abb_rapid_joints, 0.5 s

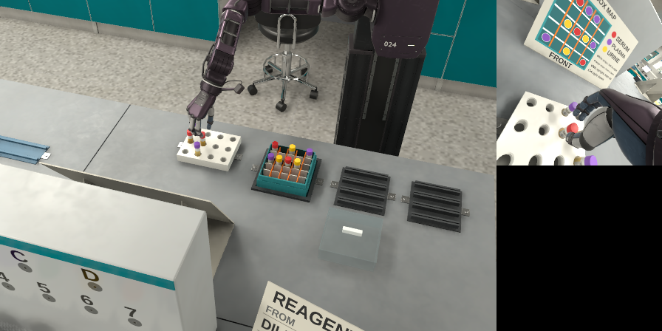R joints 47 94 -63 89 68 -44 43, 416 -568 86, 0 1 -100, 82 -57 0, 27, tips 12 19 105, 20 59 105, 6 60 105, -8 34 56, -18 33 50. Torso joints 667. Base. Camera 1581 -300 1158, -69 -8 -72, -11 99 -1
MoveAbsJ [46.6,94.2,-62.6,89.1,68.0,-43.8,43.3], vmax, fine, tool0;
g_MoveTo 27.3;
Set_thumb [12.4,19.4,104.7];
Set_index [20.3,59.0,105.3];
Set_middle [5.6,59.6,105.3];
Set_ring [-8.2,34.0,55.6];
Set_little [-18.0,32.9,49.8];
Set_torso [666.8];
Set_base [0.0,0.0,0.0];

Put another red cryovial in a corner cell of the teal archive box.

MoveAbsJ [45.1,93.3,-64.2,87.5,66.4,-40.9,44.7], vmax, fine, tool0;
g_MoveTo 27.1;
Set_thumb [12.5,19.5,104.7];
Set_index [20.3,58.8,105.3];
Set_middle [5.6,59.7,105.3];
Set_ring [-8.2,34.0,55.8];
Set_little [-18.0,33.3,49.0];
Set_base [0.1,-0.1,0.0];
